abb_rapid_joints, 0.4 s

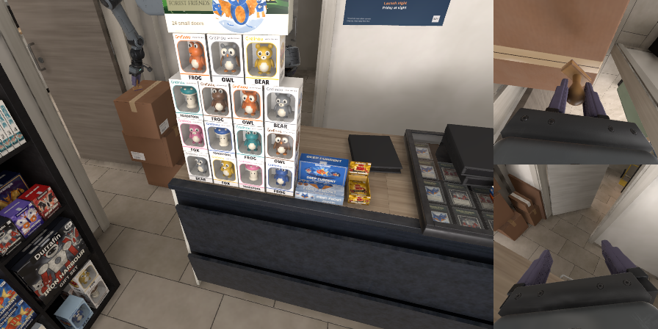R joints -32 1 48 107 -67 -18 162, 284 -401 266, 70 25 -66, 57 -76 31, 94. L joints 56 59 -124 67 -31 -15 -162, 315 620 135, -1 35 -94, -100 -1 0, 30. Torso joints 771. Base. Camera -1269 -753 862, 75 29 -60, 32 -94 -5
T_ROB_R: MoveAbsJ [-31.6,1.1,47.7,107.3,-66.9,-18.4,162.1], vmax, fine, tool0;
T_ROB_R: g_MoveTo 94.0;
T_ROB_L: MoveAbsJ [56.5,59.2,-124.2,67.0,-31.3,-15.3,-162.0], vmax, fine, tool0;
T_ROB_L: g_MoveTo 30.5;
Set_torso [771.4];
Set_base [0.0,0.0,0.0];

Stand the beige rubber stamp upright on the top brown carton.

T_ROB_L: MoveAbsJ [51.7,48.2,-123.3,50.6,-29.8,-7.0,-163.7], vmax, fine, tool0;
T_ROB_L: g_MoveTo 27.8;
Set_base [0.1,0.3,0.0];
